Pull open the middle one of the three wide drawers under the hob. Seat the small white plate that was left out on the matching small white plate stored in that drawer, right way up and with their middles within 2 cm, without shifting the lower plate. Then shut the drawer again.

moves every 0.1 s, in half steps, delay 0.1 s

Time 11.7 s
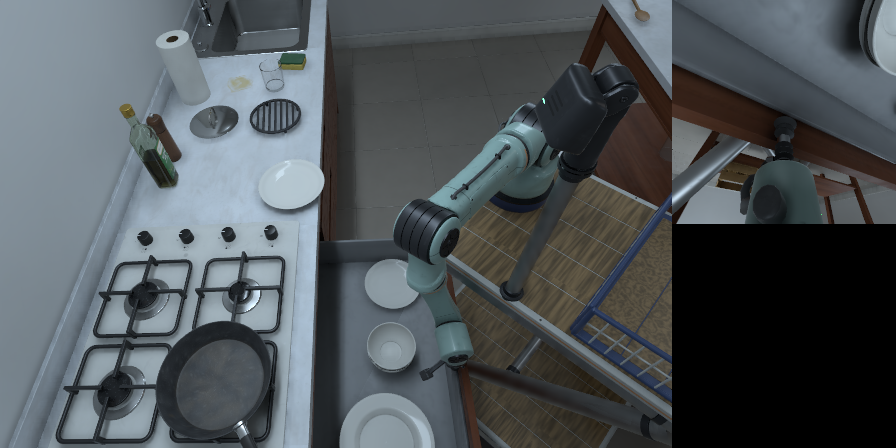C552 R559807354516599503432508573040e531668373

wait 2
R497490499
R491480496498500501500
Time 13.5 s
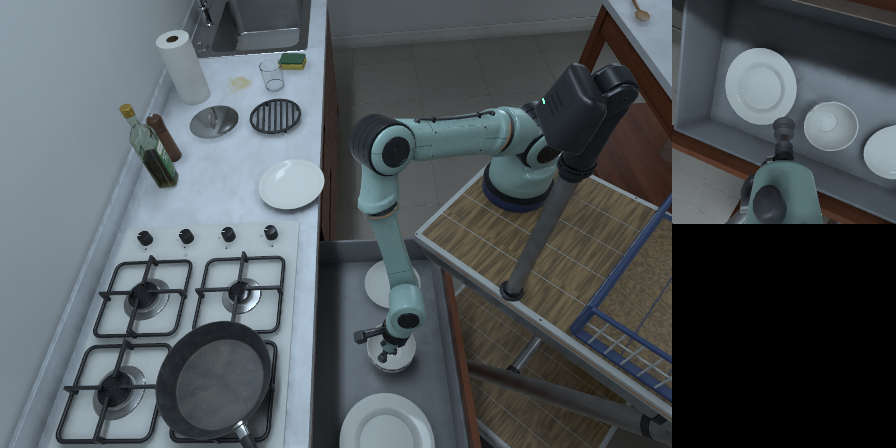C552 R506771350468591473450508586040e512645411

R439444564496514509500
R444444570500514507500
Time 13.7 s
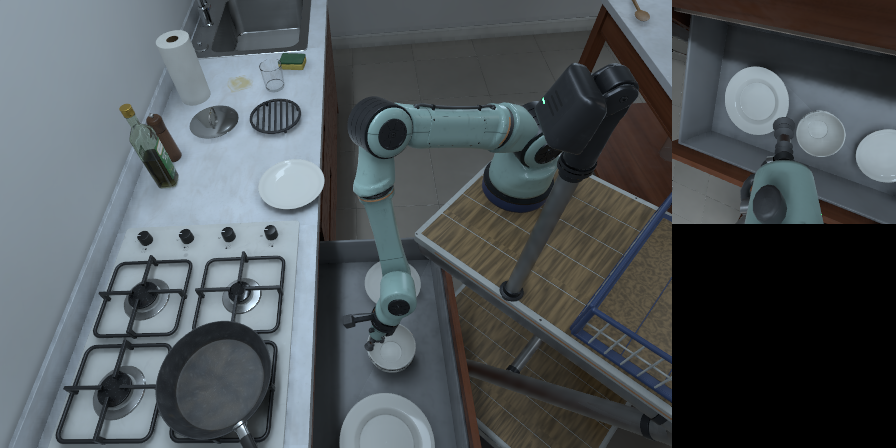C552 R498765356462589474456508589040e512640418

R449444574501514506500
R453446576503514505500e514454564
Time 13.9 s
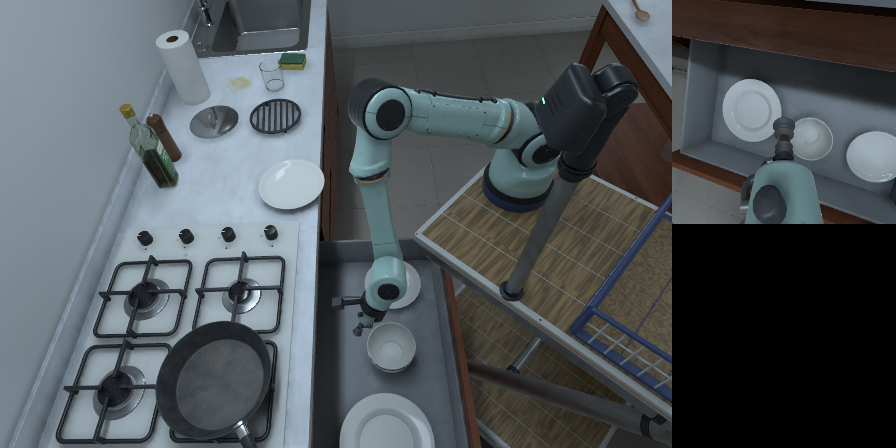C552 R492759364459588475460507591040e512634425

R455448580505514504500e516454563
R459448582504514502500e526450552
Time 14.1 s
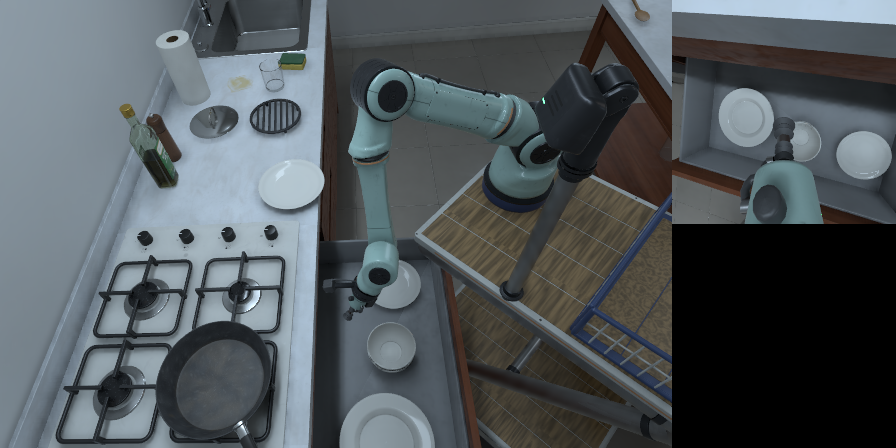C552 R486753372456587478465505593040e514629432

R460448584504512502500
R464448586506512501500
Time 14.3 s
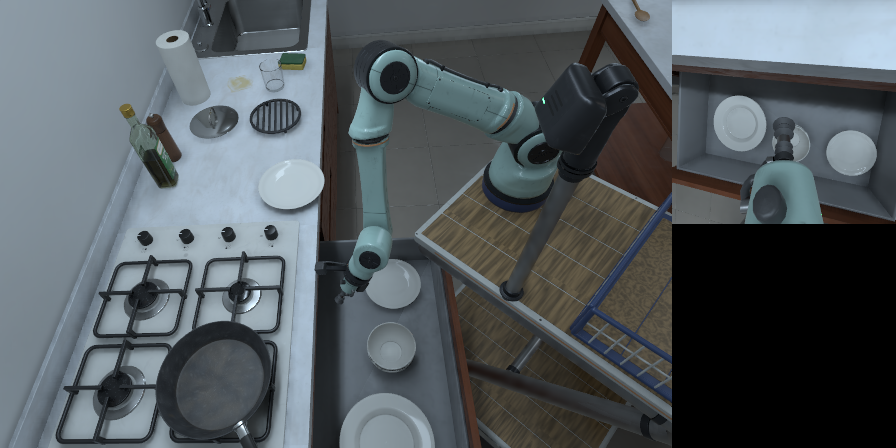C552 R482747381454587482470504595040e517623438

R465450588506512499500
R464450586506512499500
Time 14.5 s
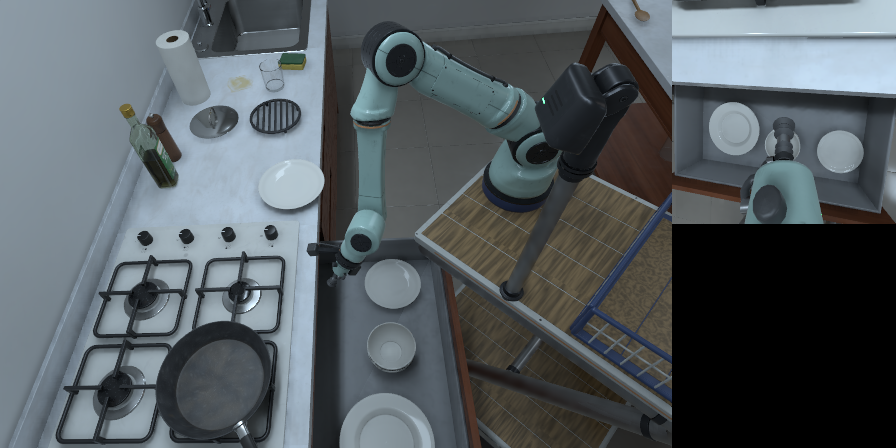C552 R477742391453587486474502597040e520618443

R467450587506510499500
R467450587506508499500
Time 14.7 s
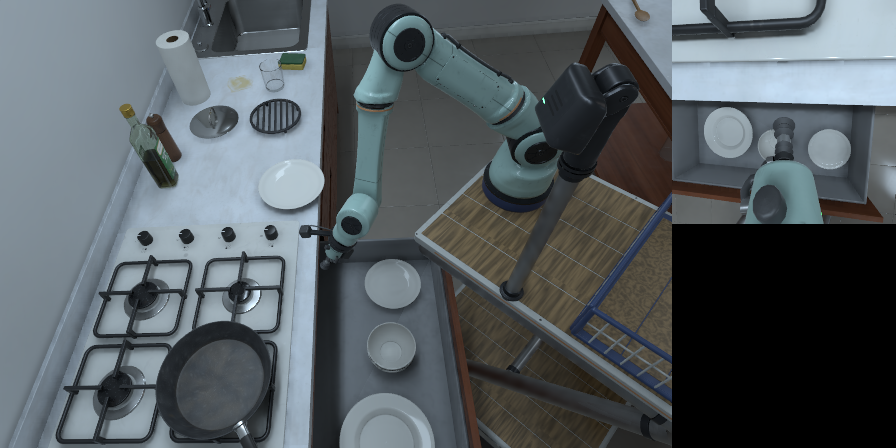C552 R473737401453588490478500598040e525612447

R467458591504504495500
R468466593502502492500
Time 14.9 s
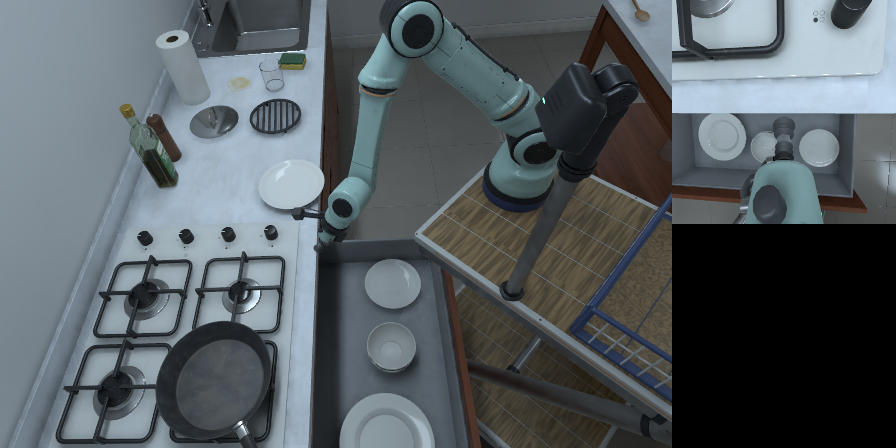C552 R469730413454588494482498598040e531606452

R470476596502504487500
R472486600502508485500
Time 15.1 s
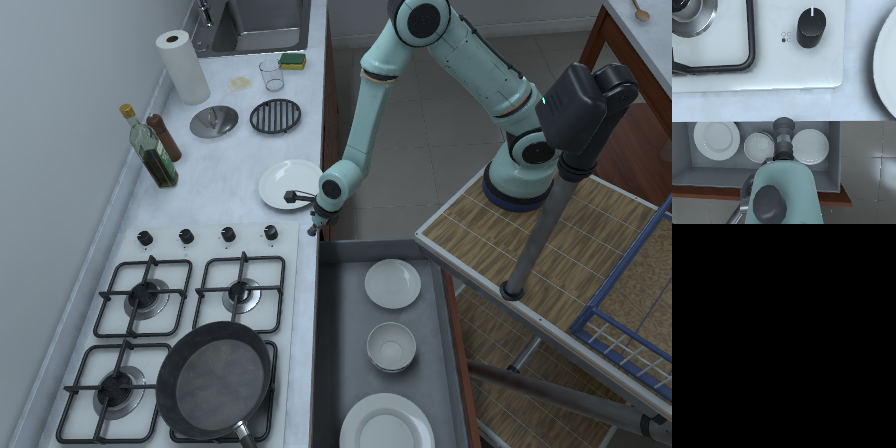C552 R466728421456590494482498598040e532605453

R475492600503508482500
R473496601502510480500
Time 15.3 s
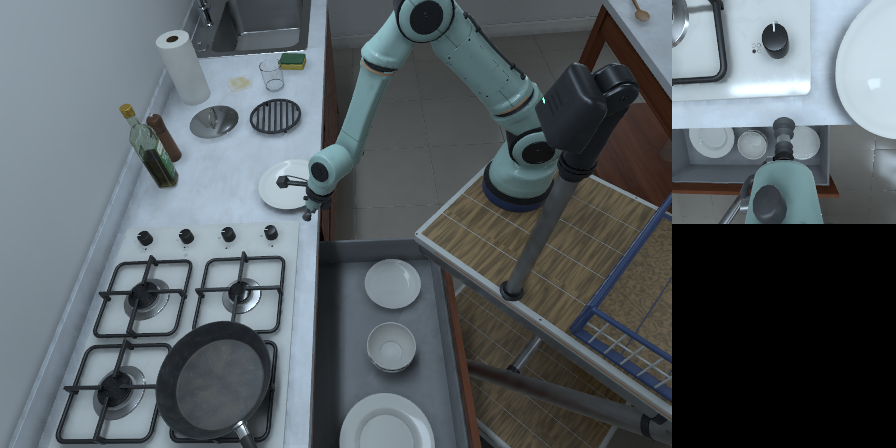C552 R463726432461592496485498599040e534603453

R472498600502512480500
R472504600503512479500
